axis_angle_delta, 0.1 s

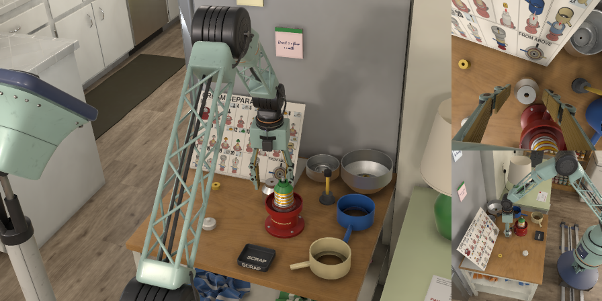R 769 -325 817, 0 1 -100, -30 -95 0, 92. Base. Camera -825 -172 1992, 84 0 -54, -6 -100 -8

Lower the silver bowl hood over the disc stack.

position: 0.0 0.0 -1.8; rotation: -0.47 -0.88 0.02 0.4
base: 0.0 0.0 0.0
